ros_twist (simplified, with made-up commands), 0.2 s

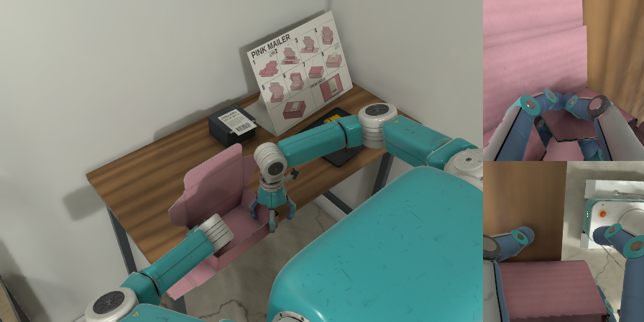R 432 -122 825, -7 -3 -100, -73 69 3, 77, tips 0 -45 123, 45 0 123, 0 45 123, -47 0 123. L 493 102 820, 53 -6 -85, 67 64 37, 1, tips 0 6 123, 6 0 122, 0 -9 122, -8 0 122. Base. Camera -144 467 1841, 55 -46 -70, -64 -77 -1

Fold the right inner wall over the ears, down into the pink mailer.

right_twist: {linear: {x: -0.001, y: -0.061, z: 0.015}, angular: {x: 0.02, y: 0.00, z: 0.03}}
right_gripper: {position: 0.072}
right_thumb: {thumb_x: 0.000, thumb_y: 0.000, thumb_z: 0.000}
right_index: {index_x: 0.000, index_y: 0.000, index_z: 0.000}
right_middle: {middle_x: 0.000, middle_y: -0.005, middle_z: 0.000}
right_ring: {ring_x: 0.000, ring_y: 0.000, ring_z: 0.000}
left_twist: {linear: {x: 0.000, y: 0.000, z: 0.000}, angular: {x: 0.00, y: 0.00, z: 0.00}}
left_gripper: {position: 0.000}
left_thumb: {thumb_x: 0.000, thumb_y: 0.000, thumb_z: 0.000}
left_index: {index_x: 0.000, index_y: 0.000, index_z: 0.000}
left_middle: {middle_x: 0.000, middle_y: 0.000, middle_z: 0.000}
left_ring: {ring_x: 0.000, ring_y: 0.000, ring_z: 0.000}
cmd_vel: {linear: {x: 0.000, y: 0.000}, angular: {z: 0.00}}
